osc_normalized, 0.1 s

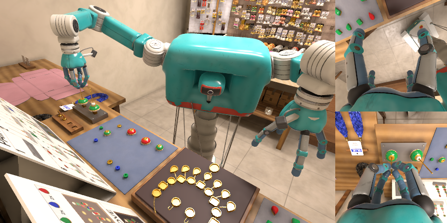R 314 -506 116, 1 0 -100, 94 34 1, 8, tips 0 -10 123, 11 0 123, 0 11 123, -10 0 123. L 485 202 120, -1 0 -100, 0 -100 0, 126, tips 0 73 123, 73 0 123, 0 -73 123, -73 0 123. Base. Camera 893 -3 431, -83 -20 -53, -25 97 3

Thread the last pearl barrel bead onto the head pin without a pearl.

[-0.002, -0.001, -0.081, 0.000, 0.000, 0.000, 1.00, 0.000, 0.000, 0.000, 0.000, 0.000, 0.000, 0.000, 0.000, 0.000, 0.000, 0.000, 0.000, 0.000, 0.000, 0.000, 0.000, 0.000, 0.000, -1.00, 0.000, 0.000, 0.000, 0.000, 0.000, 0.000, 0.000, 0.000, 0.000, 0.000, 0.000, 0.000, 0.000, 0.000, 0.000]
